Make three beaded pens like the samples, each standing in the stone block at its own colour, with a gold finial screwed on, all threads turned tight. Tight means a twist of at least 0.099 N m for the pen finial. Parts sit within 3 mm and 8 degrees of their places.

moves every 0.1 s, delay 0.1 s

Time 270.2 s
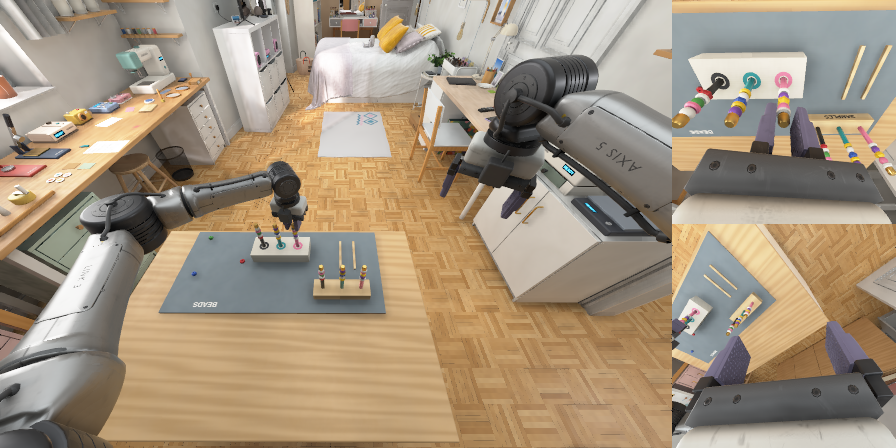C549 R564575328500600500585500447094e581543250 L466640369501600500600499501021e398586323

L500500500500444500500
L500500500500444500500
L500500500499445500500e501498501
L500500500499445500500
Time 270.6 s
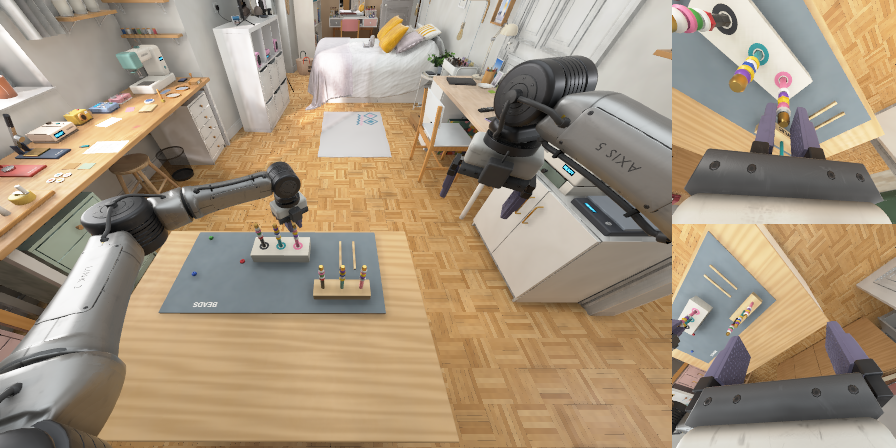C549 R564575328500600500585500447094e581543250 L466640369500600500566499575021e398587323

L500500501500445501500
L500500500500445501500
L500500500500445500500
L500500500500445500500
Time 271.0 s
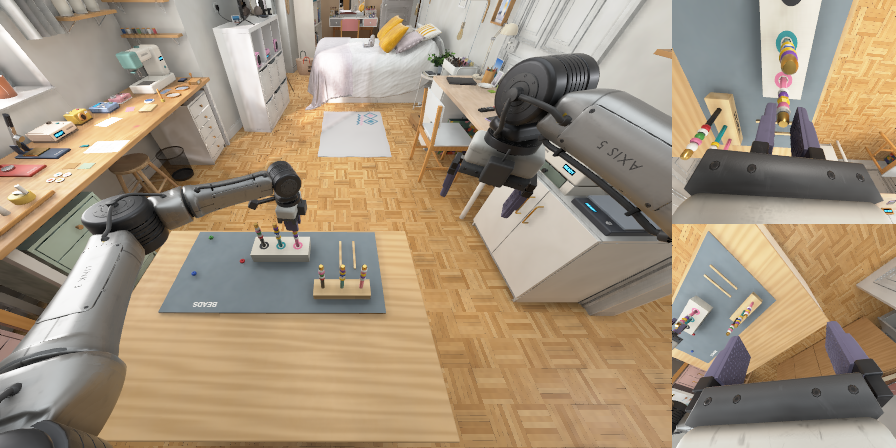C549 R564575328500600500585500447094e580543250 L466640369500600500489500599021e398587323

L500500500500444500500e500499500
L500500500500445500500
L500500500500445500500
L500500500500444500500
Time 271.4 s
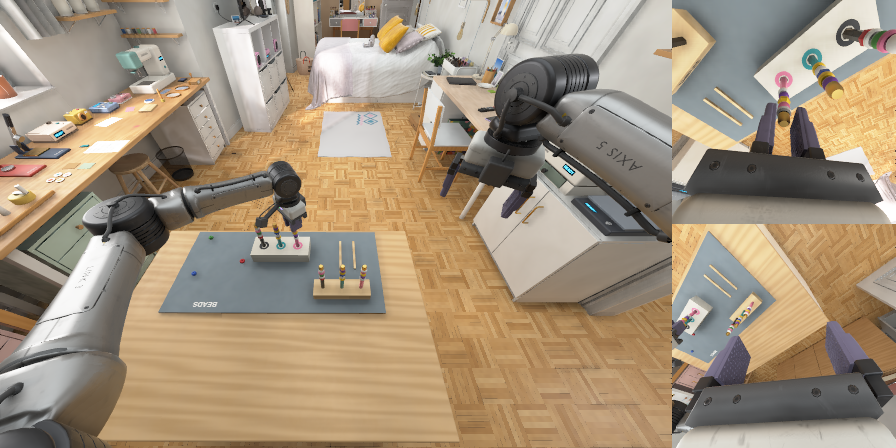C549 R564575328500600500585500447094e580543250 L466640369499600500419499559021e398588323

L500500500500444500500e500500500
L500500500500445500500
L500500500500445500500
L500501499500444500500
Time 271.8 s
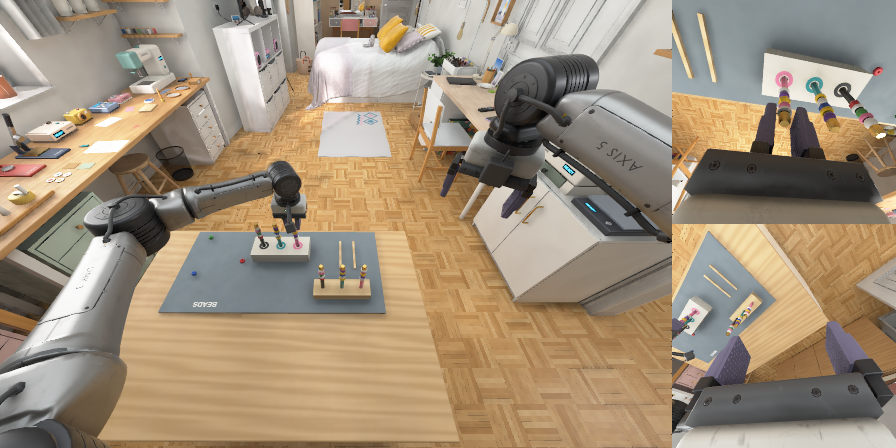C549 R564575328500600500585500447094e580543250 L466640369500600500402500479021e398589323

L500500500500445500500e500500500
L500500500500445500500
L500499500500445500500
L500500500500444500500
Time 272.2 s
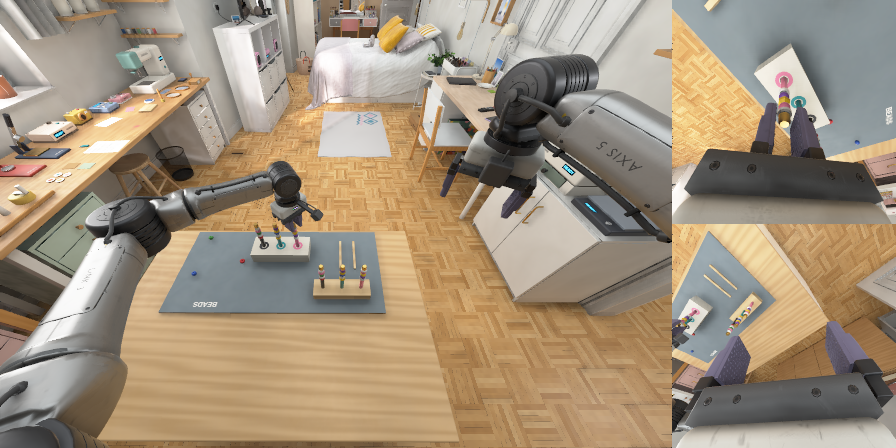C549 R564575328500600500585500447094e580543250 L466640369500600500450500414021e398590323

L500500500500445500500e500500500
L500500500500449500500
L500500500500468500500
L500501500500488500500
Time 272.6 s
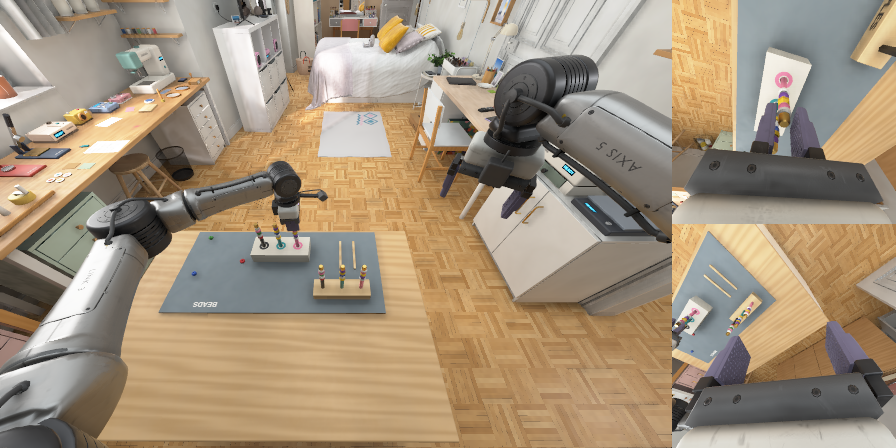C549 R564575328500600500585500447094e581543250 L466640369500600500523500403021e398590323

hold
L500499500500500500479
hold
L500500500
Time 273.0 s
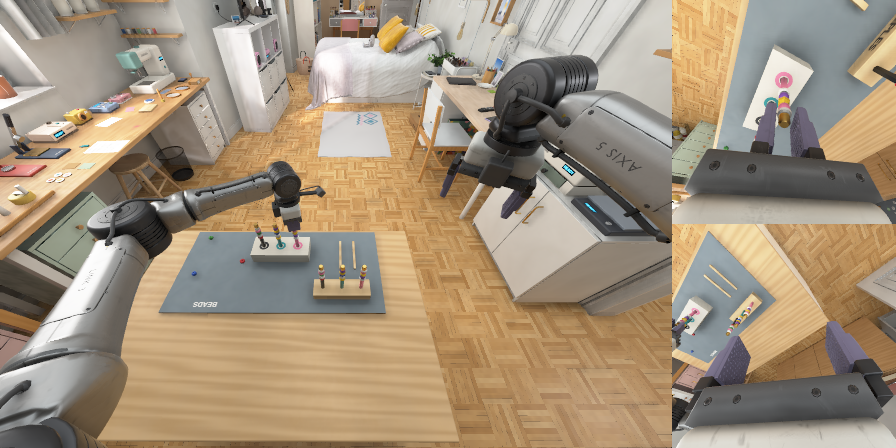C549 R564575328500600500585500447094e581543250 L466640369500600500528500404021e398590323

hold
hold
hold
hold
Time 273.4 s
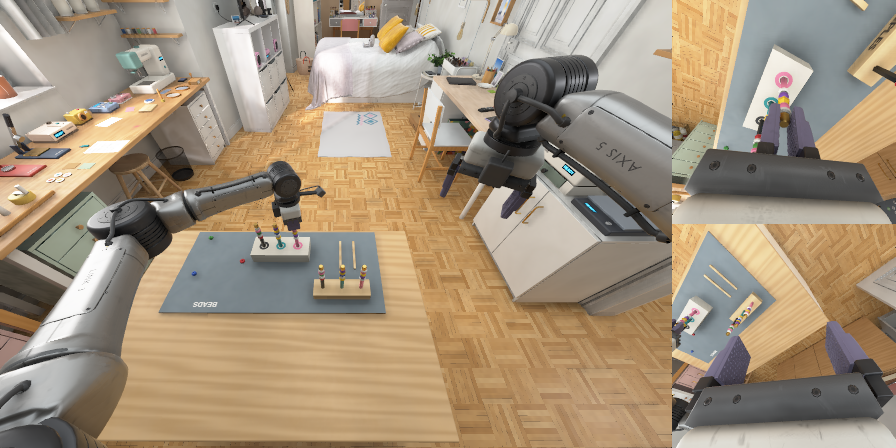C549 R564575328500600500585500447094e581543250 L466640369500600500528500404013e398590323

hold
L500500500500523500500
L500500500500547500500
L500500500500555500500
L500500500500555500500e499496500
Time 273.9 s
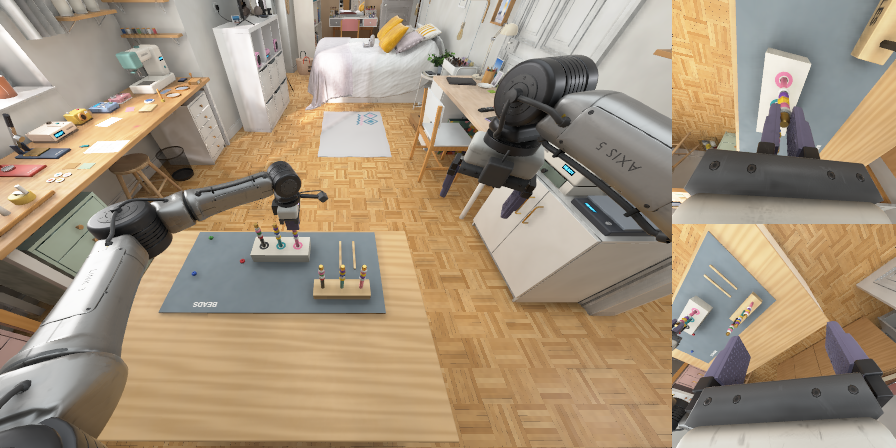C549 R564575328500600500585500447094e581543250 L466640369500600500484500401013e399590323

L500500500500556500500
L500500500500555500500
L500500500500555500500
L500500500500556500500e499496500
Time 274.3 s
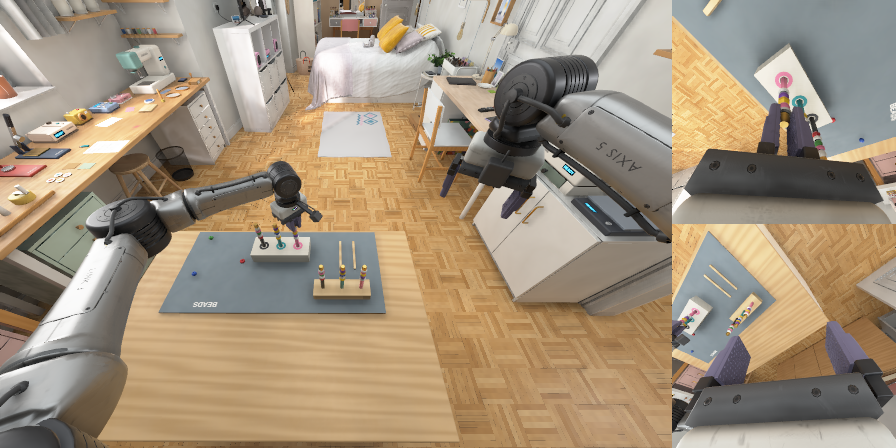C549 R564575328500600500585500447094e581543250 L466640369499600500416499445013e398589323

L500500500500556500500
L500500500500555500500
L500500500500555500500
L500500501500555500500
